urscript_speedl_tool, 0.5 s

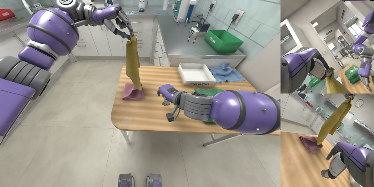R 113 408 286, -3 96 27, -39 -26 88, 23, tips 15 20 124, 15 73 126, 6 43 74, -10 40 66. L -43 150 418, 69 72 -6, -72 70 6, 0, tips 18 -41 123, 16 -57 125, 6 -45 63, -11 -43 56. Base. Head 0 52. Camera 1310, 0 78 62, 100 0 0

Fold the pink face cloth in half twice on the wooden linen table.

speedl(in_tool([0.029, 0.015, 0.017, 0.02, -0.03, -0.55]), a=5) # right
rq_move(187) # right
set_thumb([0.000, -0.005, 0.000]) # right
set_index([0.001, 0.003, 0.000]) # right
set_middle([0.000, 0.000, 0.000]) # right
set_ring([0.000, 0.000, 0.000]) # right
speedl(in_tool([-0.006, 0.001, -0.002, 0.00, -0.01, 0.01]), a=5) # left
rq_move(255) # left
set_thumb([0.000, 0.000, 0.000]) # left
set_index([0.000, 0.000, 0.000]) # left
set_middle([0.000, 0.000, 0.000]) # left
set_ring([0.000, 0.000, 0.000]) # left
set_base([0.000, 0.000, 0.000])
set_head([0.00, 0.00])
